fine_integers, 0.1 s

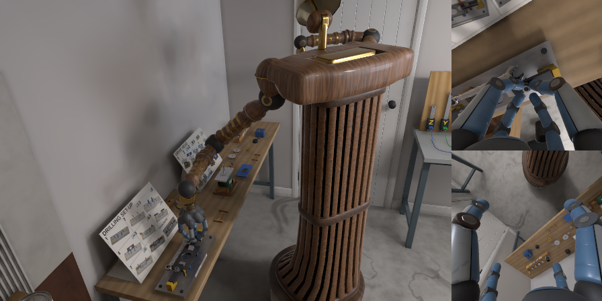R 498 -230 532, 0 0 -100, 71 71 0, 195, tips 0 -110 179, 109 0 179, 0 109 179, -109 0 179. L 42 732 87, 1 0 -100, 90 -43 1, 23, tips 0 21 179, 21 0 179, 0 -21 178, -22 0 179. Base. Camera -1193 1048 1195, 82 -35 -46, -43 -90 -8
49757,-22982,53168,-12019,-29016,77,19540,0,-10960,17893,10940,2,17899,0,10940,17898,-10940,2,17898,4164,73170,8720,26502,16797,116,2276,0,2109,17907,2136,4,17856,-16,-2127,17843,-2153,-17,17889,0,0,0

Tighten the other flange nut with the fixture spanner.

49753,-22974,53143,-12019,-29016,81,19540,0,-10955,17894,10935,2,17900,1,10935,17900,-10935,2,17900,4120,73166,8738,21893,22491,-53,2285,0,2117,17908,2142,5,17852,-18,-2135,17840,-2141,10,17889,4,-2,1
